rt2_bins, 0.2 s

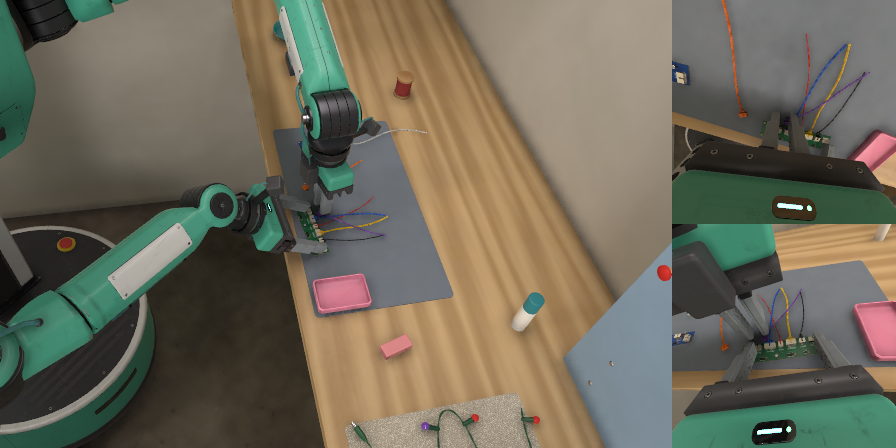R 613 292 16, 52 66 -54, 78 -62 0, 85. L 604 346 22, 3 -3 -100, 85 -52 4, 14. Camera 921 -279 870, -25 56 -79, 84 53 10

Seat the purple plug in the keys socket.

0 128 128 128 128 128 128 58 128 127 128 124 120 153 223
